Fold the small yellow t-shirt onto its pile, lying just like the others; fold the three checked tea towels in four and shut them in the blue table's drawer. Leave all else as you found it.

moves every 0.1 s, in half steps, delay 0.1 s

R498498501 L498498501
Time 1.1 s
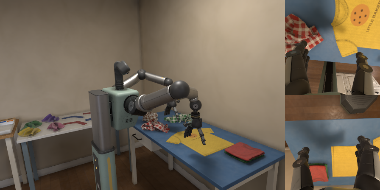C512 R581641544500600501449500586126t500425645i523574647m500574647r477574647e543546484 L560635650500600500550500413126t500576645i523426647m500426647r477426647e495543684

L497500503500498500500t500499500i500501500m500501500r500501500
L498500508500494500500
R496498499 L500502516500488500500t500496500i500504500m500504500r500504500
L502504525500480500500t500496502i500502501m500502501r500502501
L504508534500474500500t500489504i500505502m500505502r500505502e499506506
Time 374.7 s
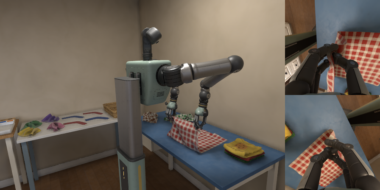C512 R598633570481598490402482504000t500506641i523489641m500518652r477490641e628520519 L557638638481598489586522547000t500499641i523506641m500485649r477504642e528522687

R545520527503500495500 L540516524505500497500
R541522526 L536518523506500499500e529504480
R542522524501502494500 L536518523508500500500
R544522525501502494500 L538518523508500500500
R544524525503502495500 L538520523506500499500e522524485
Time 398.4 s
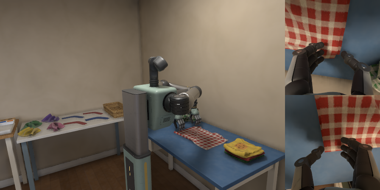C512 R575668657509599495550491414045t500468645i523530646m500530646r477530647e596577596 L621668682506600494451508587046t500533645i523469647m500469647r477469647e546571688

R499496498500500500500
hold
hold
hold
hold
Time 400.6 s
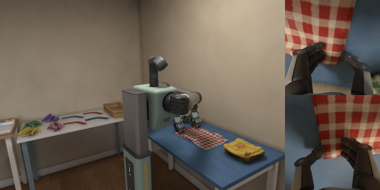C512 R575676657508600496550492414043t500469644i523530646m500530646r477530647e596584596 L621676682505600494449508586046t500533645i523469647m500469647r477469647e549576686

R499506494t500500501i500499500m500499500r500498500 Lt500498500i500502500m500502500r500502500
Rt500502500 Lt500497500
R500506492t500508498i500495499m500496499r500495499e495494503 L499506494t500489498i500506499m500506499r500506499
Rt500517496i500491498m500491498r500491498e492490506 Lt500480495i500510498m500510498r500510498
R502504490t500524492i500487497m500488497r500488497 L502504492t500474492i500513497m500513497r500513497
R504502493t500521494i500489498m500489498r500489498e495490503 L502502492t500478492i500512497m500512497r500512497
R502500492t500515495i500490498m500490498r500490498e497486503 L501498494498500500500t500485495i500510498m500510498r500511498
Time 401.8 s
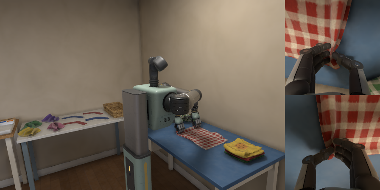C512 R576676655509599495550491414001t500495638i523511643m500513644r477511643e596579596 L622676681505600492449509586004t500507639i523488644m500486645r477489643e549577686

R501500494t500504499i500497500m500494499r500496500e498488500 Lt500494499i500505500m500507499r500504500
R501500494t500507498i500495499m500493498r500495499e498486501 L499500494t500490496i500507498m500509498r500506499
R501500494t500509497i500494499m500491498r500494499e496486501 Lt500489495i500508497m500509497r500507498
Rt500511495i500494498m500490497r500494498e498496501 L502502492t500488494i500509497m500511496r500507497
R501500494t500511495i500493498m500489497r500494498 Lt500487494r500507498
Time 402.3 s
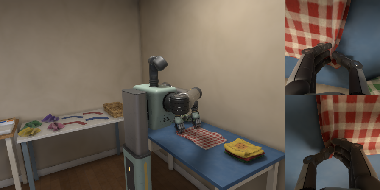C512 R576676655509599495550491414000t500496640i523508644m500513645r477508644e596575596 L622676680505600492449509586002t500507640i523490644m500487645r477492644e550577685

R501500494t500512494i500493498m500488496r500493498 L501502494
R501500494 L501502494m500511496
Ri500493498 Li500508497m500512496
Rt500513493m500487495
Lr500506498
Rr500494497 Lt500486494i500509497
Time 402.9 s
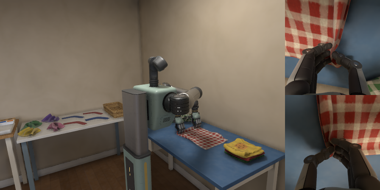C512 R577676654509599495550491414000t500496640i523506644m500513646r477506644e596575596 L623676680505600492449509586001t500506641i523491645m500488646r477494644e550577685

R499500496
R499494496 L499496494t500486493
R499486494 L502488492i500509496m500513495r500507497
R502472490m500487495r500494498e507472496 L504474491t500485492i500510496m500514495
R505458487i500494497e508456492 L505458487
R507448481t500513493m500486495e516454485 L507448481502500500500
R507446477502500500500e521456480 L507446477r500507497
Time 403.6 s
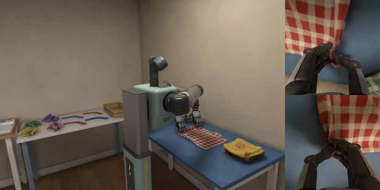C512 R578670652509599495550491414000t500496641i523504644m500513646r477504644e599567594 L624670678505600493449509586001t500506641i523492645m500487647r477495644e550573685

R515446471503500503500t500514493e527448473 L517444471504500501500m500515494
R518452465503498503500i500495498r500494498e535452463 L520450466505500503500e529464466
R522458460505500503500e543466455 L522456460505500503500e535462457
R523464456507500504500t500514492i500494498m500485494r500494497 L523462456505500503500e536470453
R521472456505500503500r500494497 L522470458505500503500e536480451
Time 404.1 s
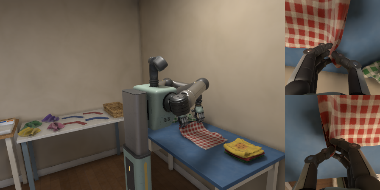C512 R583657644507600499550496414000t500496641i523504644m500513647r477504644e610556583 L629657670503600496449504586001t500506641i523492645m500487647r477495644e556563677

R519478461503500503500m500484494 L521476462505500503500e532480452
R513486470503500503500 L515486471e526484459
R507492481t500515492 L508490481504500501500e519496472
R502496490r500494497 L502496492502500500500e512504484
hold
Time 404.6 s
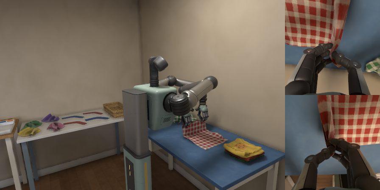C512 R587653637505600503550500414000t500496641i523503644m500513647r477504644e616553575 L633653662500600500449500586001t500506641i523492645m500487647r477495644e561559669

Ri500494497
Rt500515491r500493497
Rm500483494
hold
B500497500
B500486500
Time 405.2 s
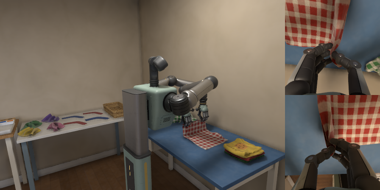C512 R587653637505600503550500414000t500496642i523503644m500513648r477503644e616553575 L633653662500600500449500586001t500506641i523492645m500487647r477495644e562559669

B499471500
Rt500516491 B499457501
B499447500
Rm500483493 B499444500
Ri500493497 B499447500
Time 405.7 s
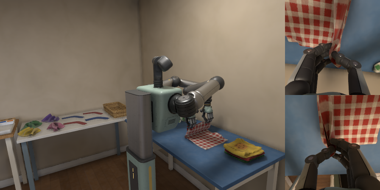C512 R597653619505600503551500414000t500496642i523503644m500513648r477503644e628553555 L643653644500600500449500586001t500506641i523492645m500487647r477495644e573559649

B500454500
B500467500
B500484500
hold
Rr500493497
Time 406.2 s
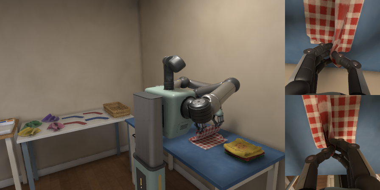C512 R607653603505600503550500414000t500496642i523502644m500513648r477503644e635553542 L653653628500600501449499586001t500506641i523492645m500487647r477495644e581559637

hold
hold
hold
hold
hold
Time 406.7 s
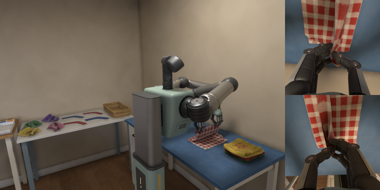C512 R606653604505600503551500414000t500496642i523502644m500513648r477503644e635553543 L652653630500600500449500586001t500506641i523492645m500487647r477495644e580559637

hold
R498498500 L496498499
hold
R499500498 L499500498
R499504496502500500500 L501504496502500500500
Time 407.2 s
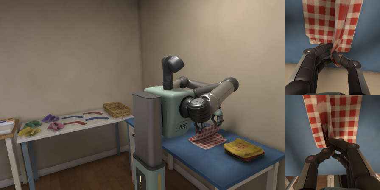C512 R606653604505600503551500414000t500496642i523502644m500513648r477503644e635553542 L652653629500600500449500586001t500506641i523492645m500487647r477495644e580559637

R500510490 L501510494
R504518484503500503500 L503518488503500503500
R507526479507498506500 L506524483507500504500
R510532474507498506500 L511530478507500504500
R511534470509500506500 L514532475509500506500
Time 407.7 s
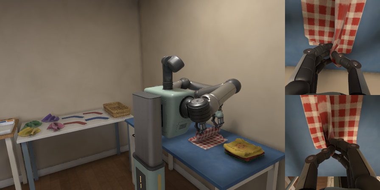C512 R608657601503600506551504414000t500496642i523502644m500513648r477503644e640557537 L653657627498600504449496586001t500506641i523492645m500487647r477495644e585563631

R512536468509500504500 L513532472509502506500
R514532468507498504500 L513530472507502504500
R511530472505498503500 L512528474508500502500
R509524478505500503500 L511520480506500501500
R504516482503500503500 L506514485504500501500
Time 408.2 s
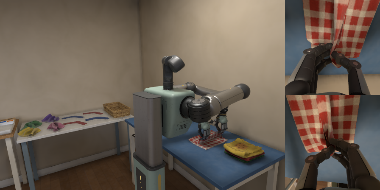C512 R612666594499599513551512415000t500496642i523502644m500513648r477503644e648563527 L657666620494599511450488585001t500506641i523492645m500487647r477495644e592571617

R501508488 L504506493
R497504493 L499502496502500500500
R497502497500498500500
hold
hold
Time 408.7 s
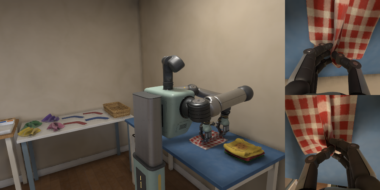C512 R613668592498599514551514415000t500496642i523502644m500513648r477503644e649564525 L659668618493599512450486585001t500506641i523492645m500487647r477495644e593572613

R497502495 L498500500
R500506492 L501504496
R504514484 L505512487
R507520479 L508516481
R505516481 L506514483
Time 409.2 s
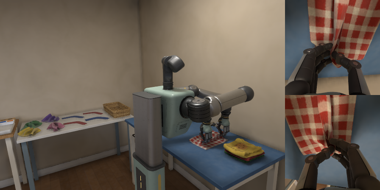C512 R614670591498599515551514415000t500496642i523502644m500513648r477503644e650566523 L660670616493599512450486585001t500506641i523492645m500487647r477495644e594576609

R501510486 L502508490
hold
R496502499 L498500501
hold
L496498501
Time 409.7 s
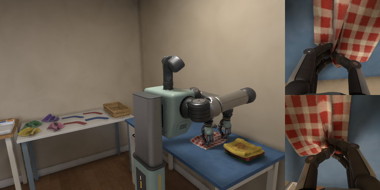C512 R615672589498599515551514415000t500496642i523502644m500513648r477503644e650566522 L661672614493599512450486585001t500506641i523492645m500487647r477495644e595578606

hold
hold
R497500497 L496496501498500500500t500485492
R497498495498500500500t500511495i500498499m500486495r500497499 L498496501497500497500t500490496i500506498m500511496r500503499
R497498495496500499500t500498500i500506501m500495497r500505501 L498496500t500501501i500499500m500504498r500496501
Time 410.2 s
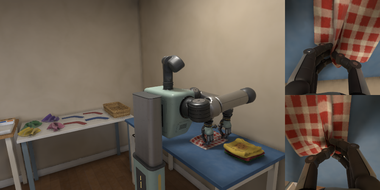C512 R615672588498599514551513415000t500496642i523502644m500513648r477503644e650566522 L661672614493599511450487585001t500506642i523492646m500487647r477495644e595577607

R497498495t500493503i500508503m500496499r500507502 L498496500497500497500t500508503i500496501m500501499r500492502
R497498495497500497500t500488503i500511503m500500499r500511502 L496496499t500513503i500491501m500496500r500488502
R501498496497500497500t500491502i500507502m500499499r500506501 L497496497496500499500t500509503i500495501m500499500r500494502
R501498496497500497500t500491502i500506501m500503500r500506501 L497498495496500499500t500508501i500495500m500496500r500495501
Rt500498500i500501500m500501500r500501500 L497498495497500497500t500503500i500499500m500499500r500499500
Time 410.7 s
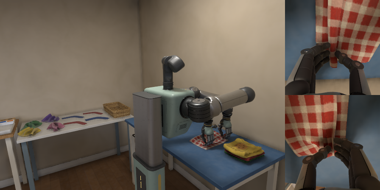C512 R616672587500599511551510415009t500486645i523513647m500512646r477513646e650566524 L662672613495600508449490586013t500517645i523485647m500485646r477485647e594577608

R499498496496500499500t500496500i500503500m500504500r500504500 Lt500505500i500496500m500495500r500496500
R499496496496500499500t500499500i500501500m500502500r500501500 L495496497499500498500t500501500i500499500m500498500r500498500
R500496498497500497500t500496500i500504500m500505500r500505500 L497496497496500499500t500504500i500496500m500495500r500495500
R500498498t500499500i500501500m500502500r500501500 L499496498496500499500t500501500i500498500m500499500r500498500
R501498496499500498500t500496500i500504500m500504500r500504500 L497498495497500497500t500504500i500495500m500496500r500496500
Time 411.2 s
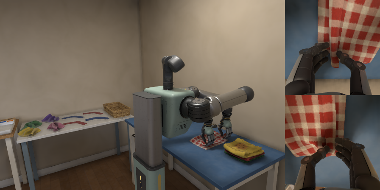C512 R616671586501600508551507414017t500482645i523516647m500517647r477517647e649565525 L663671612496600505449494586022t500521645i523481647m500481646r477480647e594576611

R501498496499500498500t500493500i500507500m500506500r500506500 L497498495t500507500i500493500m500493500r500493500
R499498498t500490500i500510500m500510500r500510500 Lt500510500i500491500m500490500r500491500
R498498500498500500500t500489500i500510500m500510500r500510500 Lt500508500
hold
Rm500504500r500504500
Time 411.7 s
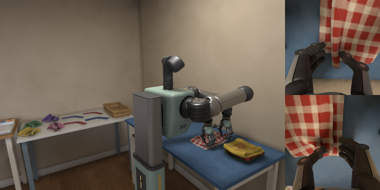C512 R617671586502600507551505414038t500471645i523527647m500527647r477527647e649564526 L663671612497600505449494586041t500530645i523472647m500471646r477472647e593576612

hold
hold
L494498501
R496498501 L492498500
hold
hold
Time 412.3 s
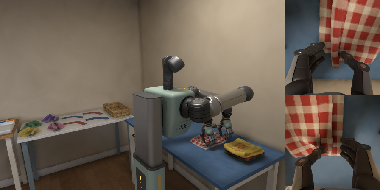C512 R616671586502600507551505414042t500469645i523529647m500529647r477529647e649564526 L662671612497600505449494586042t500531645i523471647m500471646r477471647e593576613

hold
hold
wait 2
R498502500497500497500 L493500503497500497500
R498504500493502494500 L493504503491500496500
R495506503486502491500 L492506506483500492500
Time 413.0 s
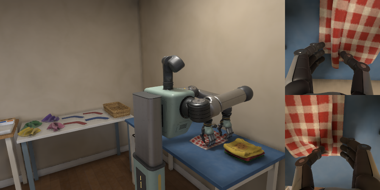C512 R616672586503600505551503414042t500469645i523529647m500529647r477529647e647564528 L662672612498600503449496586042t500531645i523471647m500471646r477471647e592575616

R495508503480500489500 L493508503480500489500
R500506498485500492500 L496504501486500491500
R502502490 L500500492
R509498479499500498500 L509498479499500498500
R515498473 L513498472
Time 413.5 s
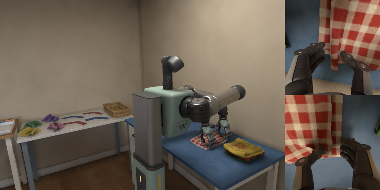C512 R617673585509599495550491414042t500469645i523529647m500529647r477529647e644564535 L662673612505600492450509586042t500531645i523471647m500471646r477471647e589576625

R515498473 L513498472
R512498474498500500500 L512498474498500500500
R509498479 L507498479
R505498487 L503498486
R501498494 L501498494
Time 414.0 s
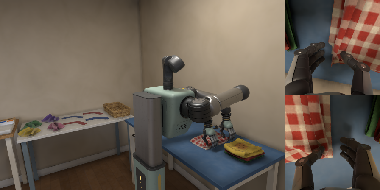C512 R621673579510599494550490414042t500469645i523529647m500529647r477529647e646563530 L666673605505599491450511586043t500531645i523471647m500471646r477471647e591577619

hold
L496498499
hold
hold
R499500496t500501500m500499500 L497498497t500499500m500501500r500501500
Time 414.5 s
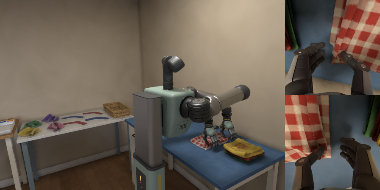C512 R621673578510599494550489414042t500469645i523529647m500529647r477529647e646563530 L666673605505599491450511586043t500531645i523471647m500471646r477471647e591578618

R502500492t500502500i500497500m500498500r500498500 L499498494t500497499i500502499r500502499
R505500489499500498500t500503499i500498499m500499500r500499500 L503500488499500498500t500491498i500505499m500504499r500505499
R508500483497502497500t500508498i500495499m500496499r500496499 L506500485497500497500t500497500i500503500m500503500r500503500
R509500479497502497500t500503500m500497500r500497500 L506500483497500497500t500496500i500504500m500504500r500504500
R509500478497500497500t500504500i500495500m500495500r500495500e501492494 L507500479497500497500t500497501i500504501m500504501r500504501
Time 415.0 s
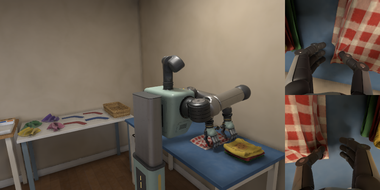C512 R623674576511599492550487414035t500473644i523525646m500526646r477526646e647563528 L668673602506599489450513586035t500526644i523475646m500474646r477475646e592578617

R512498476495500497500t500503500m500496500 L510500474495500497500i500504500m500504500r500504500
R512498476495500497500t500504500i500496500m500495500r500496500 L510498474495500497500t500496500i500504500m500505500r500504500
R508496481496500499500t500505499i500498500m500498500r500498500 L507496481t500496499m500503499
R505494487496500499500t500511497i500495499m500495499r500495499 L503494486498500500500t500491497i500505499m500505499r500505499
R502488492t500501500i500499500m500499500r500498500 L502486492498500500500t500500501i500501500m500499500r500501500
